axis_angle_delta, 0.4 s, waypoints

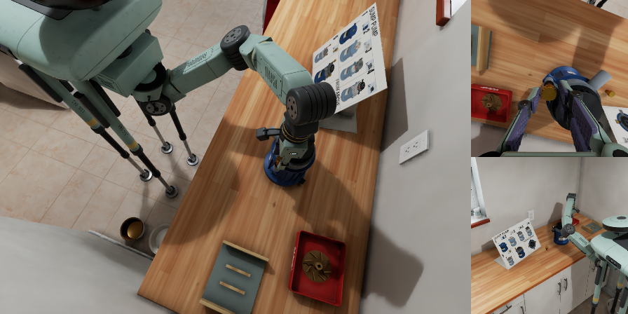R 733 -57 219, 0 0 -100, -41 91 0, 33. Base. Camera 725 -351 798, -17 37 -91, 89 46 2

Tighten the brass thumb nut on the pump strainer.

position: 0.0 0.0 0.1; rotation: 0.00 0.00 1.00 54.9
base: 0.0 0.0 0.0
